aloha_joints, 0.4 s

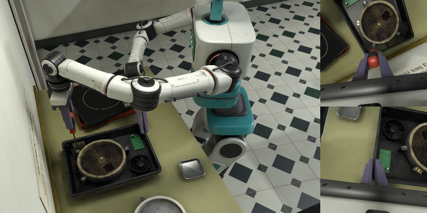R joints 72 2 -90 88 -95 62 -28, 337 187 56, -18 47 -87, 93 36 1, 8. L joints 102 35 -96 58 -82 96 -154, 593 304 213, 0 0 -100, -5 100 0, 27. Torso joints 363. Base. Camera 248 1107 1035, 2 -74 -68, -100 -3 0
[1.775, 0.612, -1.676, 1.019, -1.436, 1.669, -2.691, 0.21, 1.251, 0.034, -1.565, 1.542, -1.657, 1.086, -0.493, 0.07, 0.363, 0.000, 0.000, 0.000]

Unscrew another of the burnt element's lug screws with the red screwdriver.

[1.772, 0.613, -1.676, 1.022, -1.438, 1.665, -2.698, 0.00, 1.252, 0.028, -1.563, 1.534, -1.642, 1.098, -0.510, 0.04, 0.364, 0.000, 0.000, 0.000]
